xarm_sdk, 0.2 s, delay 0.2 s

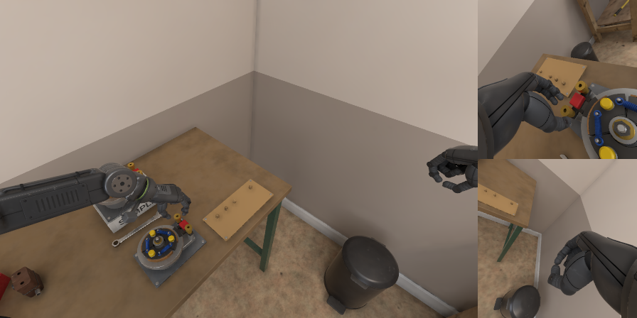R 420 -428 291, 0 0 -100, 95 31 0, 0, tips 15 32 90, 16 47 92, 5 37 62, -8 34 55, -18 33 50. L 498 165 95, 0 1 -100, -38 92 1, 30, tips 13 -18 105, 20 -60 105, 5 -61 106, -8 -34 55, -18 -33 50. Base. Camera 136 -4 641, 73 -2 -68, -3 -100 0
right.set_servo_cartesian([420.5, -427.9, 291.3, 180.0, 0.2, 108.3])
right.set_gripper_position(0)
right.move_thumb(14.8, 32.0, 90.4)
right.move_index(15.7, 47.3, 92.2)
right.move_middle(5.3, 36.8, 62.2)
right.move_ring(-8.3, 33.5, 55.3)
right.move_little(-18.2, 33.0, 50.1)
left.set_servo_cartesian([497.7, 164.9, 95.4, 179.7, 0.2, -157.6])
left.set_gripper_position(315)
left.move_thumb(12.8, -18.2, 104.7)
left.move_index(19.9, -60.3, 105.1)
left.move_middle(5.2, -60.9, 105.6)
left.move_ring(-8.3, -33.6, 55.1)
left.move_little(-18.0, -32.8, 49.8)
base.move(0.0, 0.0, 0.0)

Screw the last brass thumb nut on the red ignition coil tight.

right.set_servo_cartesian([420.3, -428.0, 291.5, 180.0, 0.3, 108.3])
right.move_thumb(14.5, 31.9, 90.6)
right.move_index(15.7, 47.4, 92.2)
right.move_middle(5.5, 36.8, 62.0)
right.move_little(-18.1, 33.0, 50.2)
left.set_servo_cartesian([496.9, 164.6, 101.2, 179.9, 0.3, -137.4])
left.move_thumb(13.4, -18.1, 104.8)
left.move_index(19.9, -60.2, 105.1)
left.move_middle(5.2, -61.6, 105.3)
left.move_ring(-8.3, -33.9, 55.1)
left.move_little(-17.8, -32.7, 49.8)
base.move(0.2, 0.0, 0.0)
